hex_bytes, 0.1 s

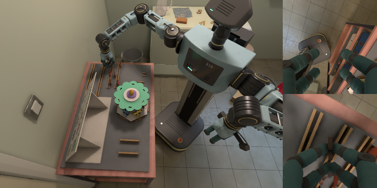R -244 871 811, 0 100 0, 92 0 40, 0, tips 18 -7 130, 19 8 130, -19 5 130, -19 -4 130. L 301 629 202, 0 100 0, -94 0 -33, 33, tips 19 25 131, 19 -25 131, -19 -25 131, -19 25 131. Base. Camera 936, 0 84 54, 100 0 0

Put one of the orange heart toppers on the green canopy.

6EE84576280A7C1732FFF800800800800800800800800800800800800800800800800800800B3D800800800800800800800800800800800800800800800
